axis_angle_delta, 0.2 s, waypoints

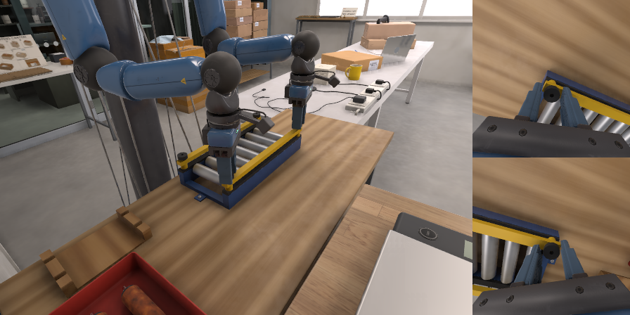R 441 -129 95, 0 0 -100, 44 -90 0, 34. L 449 212 96, 0 0 -100, 22 -98 0, 34. Base. Camera 766 -497 435, -54 66 -52, 79 61 -4

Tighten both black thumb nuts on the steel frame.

right position: 0.0 0.0 0.0; rotation: 0.19 -0.37 0.91 0.1
left position: 0.0 0.0 0.0; gripper: 4.0
base: 0.0 0.0 0.0
